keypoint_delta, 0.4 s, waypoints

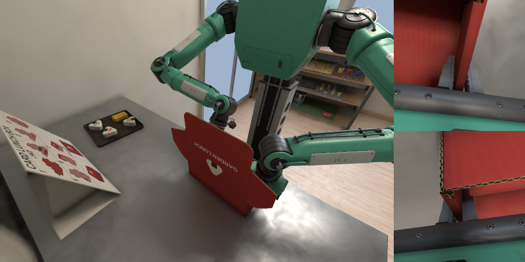R 31 527 519, -35 87 -36, 72 0 -69, 9. L 201 547 346, 0 100 1, 72 0 -69, 15. Base. Camera 570, 0 62 79, 100 0 0

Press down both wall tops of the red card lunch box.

R500505500503500496497500502 L519498521461495464468495457 B500500500
